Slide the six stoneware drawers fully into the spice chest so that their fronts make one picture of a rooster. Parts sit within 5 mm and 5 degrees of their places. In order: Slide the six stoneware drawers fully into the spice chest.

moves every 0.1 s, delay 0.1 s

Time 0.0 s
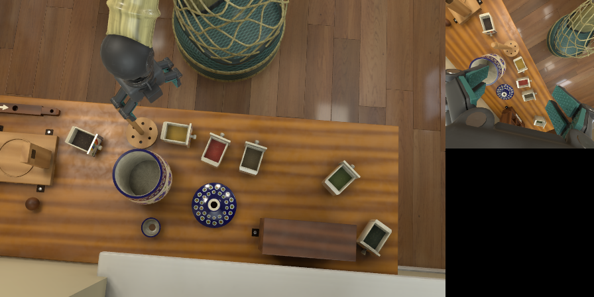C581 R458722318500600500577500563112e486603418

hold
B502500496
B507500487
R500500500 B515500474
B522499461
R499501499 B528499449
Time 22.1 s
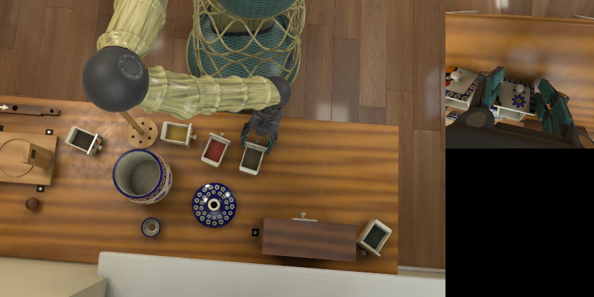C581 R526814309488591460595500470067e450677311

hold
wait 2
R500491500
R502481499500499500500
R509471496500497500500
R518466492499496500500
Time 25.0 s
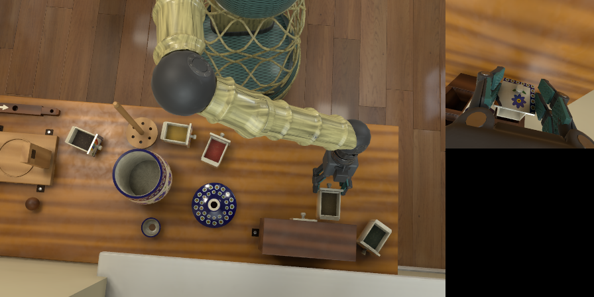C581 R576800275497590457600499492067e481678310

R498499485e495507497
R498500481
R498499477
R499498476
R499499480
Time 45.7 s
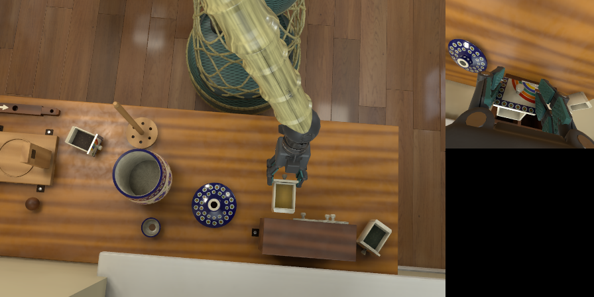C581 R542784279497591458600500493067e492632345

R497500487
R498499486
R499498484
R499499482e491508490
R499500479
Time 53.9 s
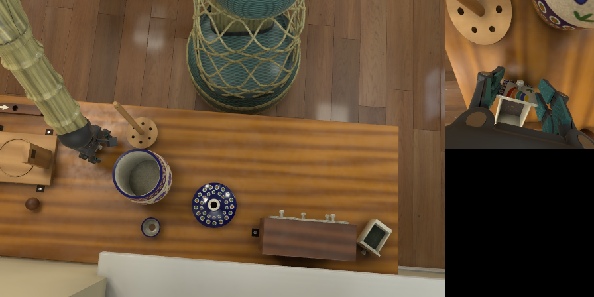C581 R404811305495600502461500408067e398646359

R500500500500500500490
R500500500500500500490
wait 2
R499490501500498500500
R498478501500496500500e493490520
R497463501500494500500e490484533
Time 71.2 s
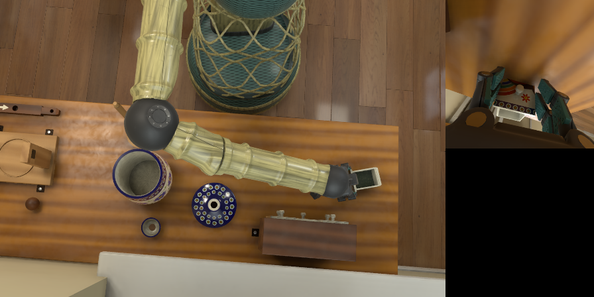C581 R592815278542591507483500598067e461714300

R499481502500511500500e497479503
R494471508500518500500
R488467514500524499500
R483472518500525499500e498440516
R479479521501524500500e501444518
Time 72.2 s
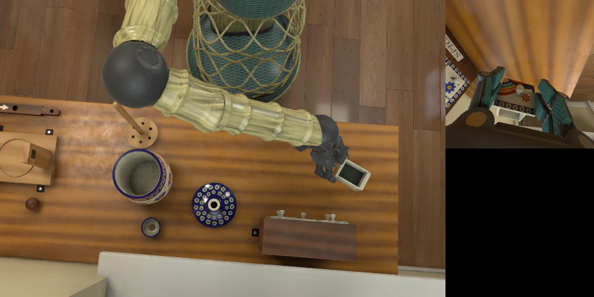C581 R578795290536590477555499583067e460672312

R479488497500532500500e501485508
R480488495500532500500e504488507
R480489492500532501500e506489506
R480490491500531501500e508490505
R483491488500529500500e509492504
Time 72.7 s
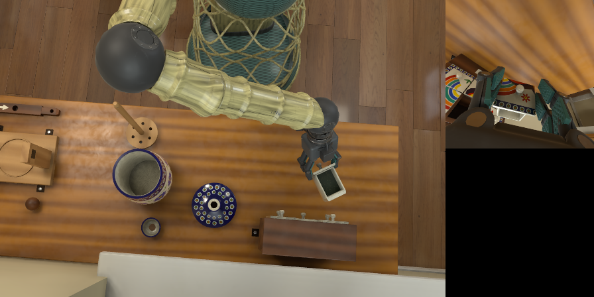C581 R566788288516590460593499537067e460664317

R486492484500527500500e509495502
R491495482500520501500e509500500
R495498483500513501500e507502498
R498499490499507500500
R500499497
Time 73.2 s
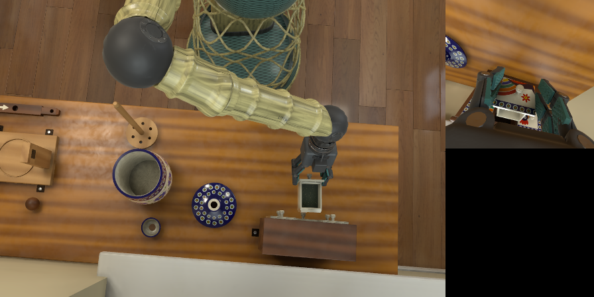C581 R559785280498591458600500495067e464662317

hold
hold
hold
R500499494
R499498488
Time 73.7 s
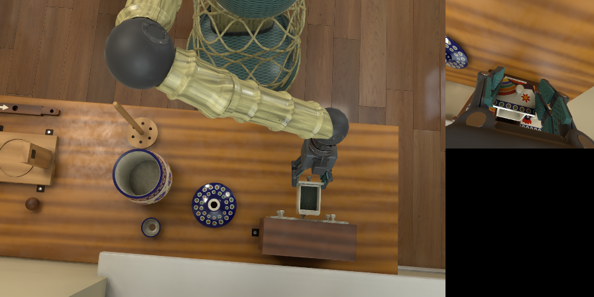C581 R559785278497590457600500493067e464662317

R499499487
R499499486
R499499484e497506497
R498499482e497508496
R498499478499500500500e498507497
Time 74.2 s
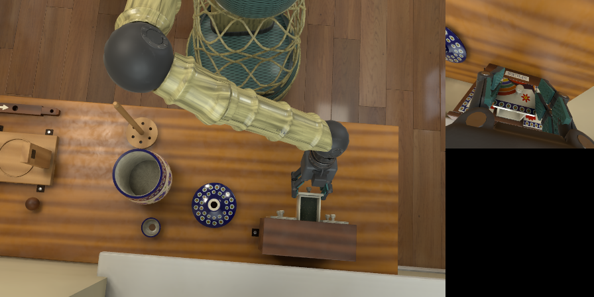C581 R558785270497591458600500493067e463664316

R498499476e499506497
R498499479e499506497
R499499484
R499499492
R500499498
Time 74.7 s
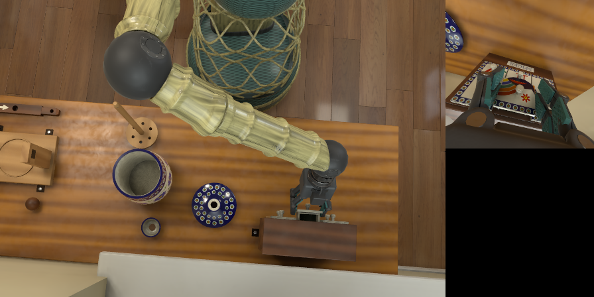C581 R557785259497590457600500493067e462668314

hold
hold
R500500500500500500514
hold
hold
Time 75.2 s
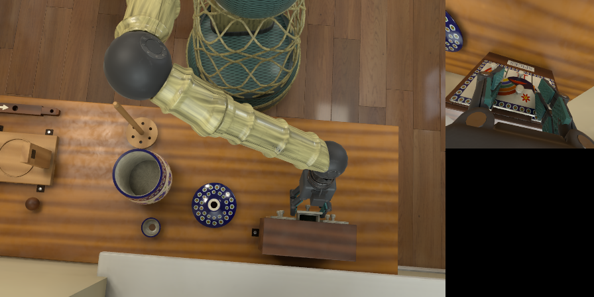C581 R557785259497590457600500493072e462668314

hold
R500500502
R501500508
R502499513
R501499511
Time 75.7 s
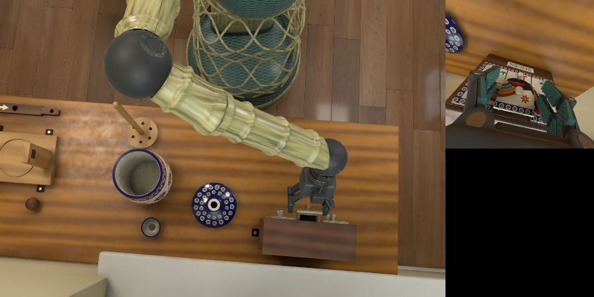C581 R557785261497590457600500493082e463667315

R500499506
R500500502
hold
R501500501500500500461
hold
R500500501
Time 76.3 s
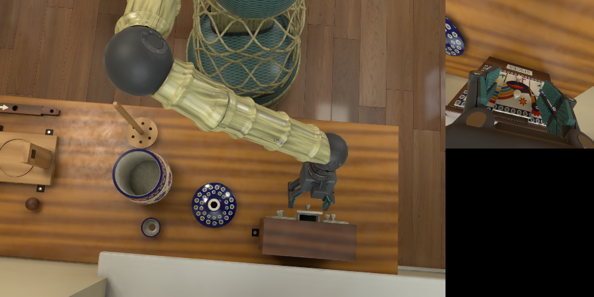C581 R558785264497590457600500493081e463666315

hold
hold
hold
hold
hold
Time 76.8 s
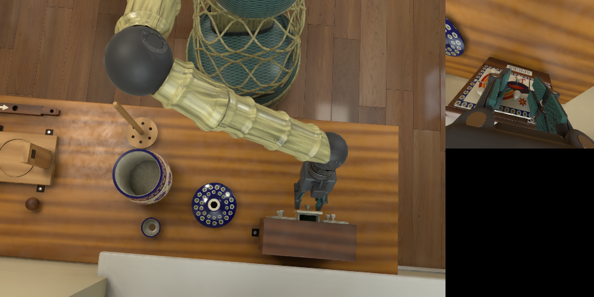C581 R558785264497590457600500493043e463666315

hold
R500499496
R500500492e498505497
R499500489
R498500487
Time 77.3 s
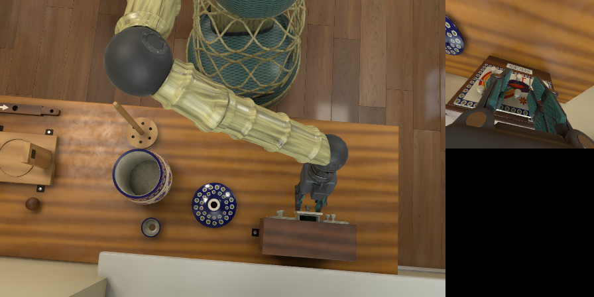C581 R558785262497590457600500493042e463667315

R499500489
R500500493
R500500496
R500500497
hold
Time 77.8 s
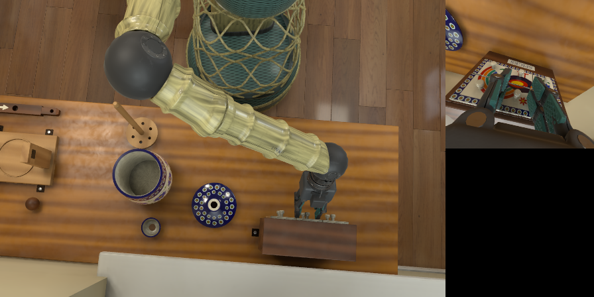C581 R557785258497590457600500493043e463668314

hold
R501498505
R502496515500500500540e499494503
R503494528500500500540e499490506
R503491536500500500540e500486508
R503491540500499500540e501484509
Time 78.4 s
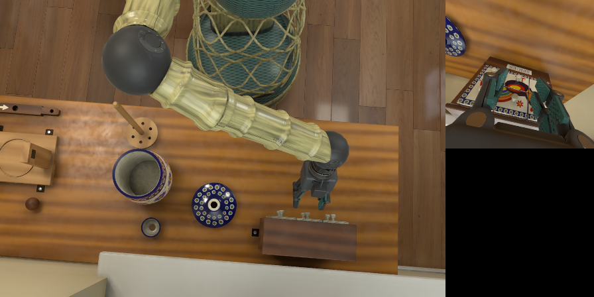C581 R558783267497590457600499493068e462665316

R503492538501500500524e502486509
R503494529e502491506
R502496520
R501498510
hold
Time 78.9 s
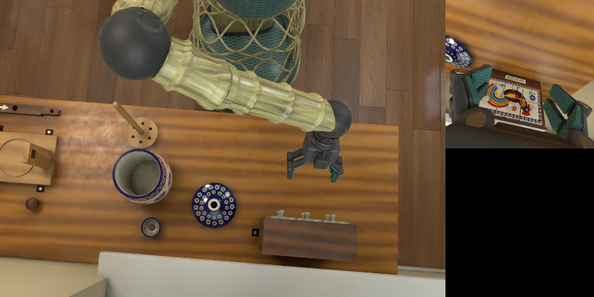C581 R559779282498591458600499493104e463658320

hold
hold
hold
hold
hold
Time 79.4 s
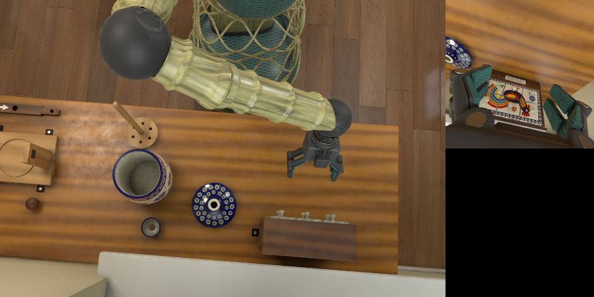C581 R559779283497591458600499493104e463658320

hold
hold
hold
hold
hold
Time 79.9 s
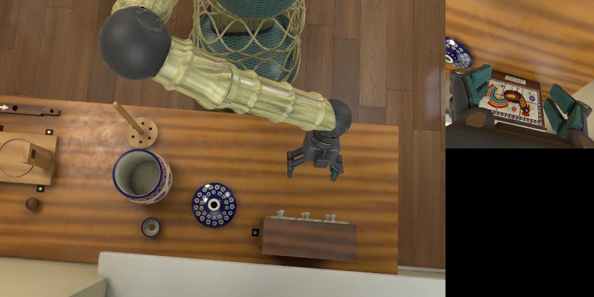C581 R559779283497591458600499493104e463658320

done
